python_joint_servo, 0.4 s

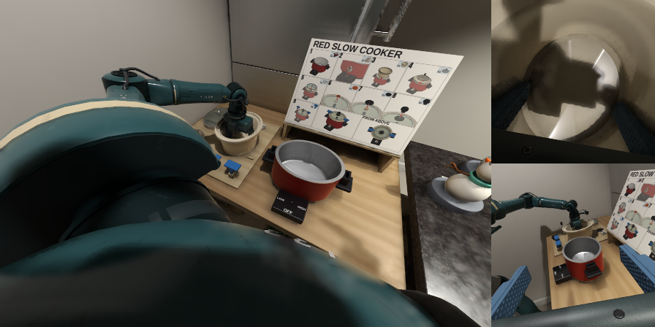R joints 59 27 -13 69 -64 103 -57, 521 -168 341, -17 97 -18, 99 17 0, 110. L joints 58 81 -73 92 -97 72 27, 413 500 36, 6 2 -100, 27 -96 0, 103. Torso joints 458. Base. Head 50 49. Camera 79 60 503, 42 51 -75, 77 -64 0
right.servo_j([1.022, 0.468, -0.219, 1.200, -1.110, 1.795, -0.997])
right.gripper.move(0.110)
left.servo_j([1.006, 1.407, -1.268, 1.599, -1.699, 1.260, 0.475])
left.gripper.move(0.103)
torso.move(0.458)
base.move(0.000, 0.000, 0.000)
head.move(0.876, 0.848)

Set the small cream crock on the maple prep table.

left.servo_j([1.006, 1.407, -1.268, 1.599, -1.698, 1.261, 0.474])
left.gripper.move(0.110)
